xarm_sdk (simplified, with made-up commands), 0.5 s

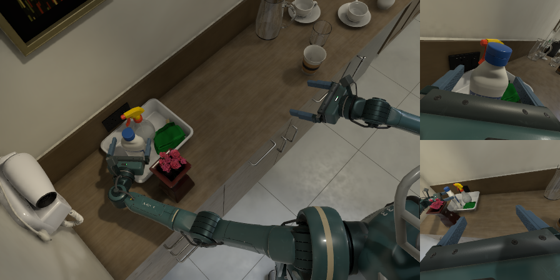R 497 179 340, 48 77 -42, 85 -53 1, 110. L 442 735 154, 98 -4 -18, -4 -100 1, 110. Camera -65 437 1234, 43 2 -90, 0 -100 -2
right.set_servo_cartesian([496.7, 179.3, 339.6, 179.2, -65.2, 58.7])
right.set_gripper_position(846)
left.set_servo_cartesian([442.0, 735.2, 153.7, 177.7, -79.7, 0.1])
left.set_gripper_position(850)

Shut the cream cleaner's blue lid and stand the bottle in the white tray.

right.set_servo_cartesian([496.8, 178.8, 339.6, 179.2, -65.2, 58.8])
left.set_servo_cartesian([387.6, 743.7, 245.4, 177.6, -79.7, 0.1])
